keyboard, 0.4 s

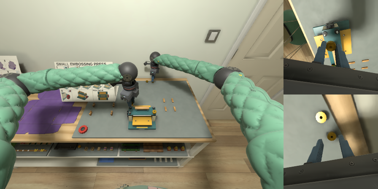R 106 611 814, -1 100 0, 27 0 96, 39. L -60 480 410, 1 100 0, 43 0 91, 23. Base. Camera 667, 0 71 71, 100 0 0

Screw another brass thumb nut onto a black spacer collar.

R> f1 L> a11 f30 s12 q6 x13
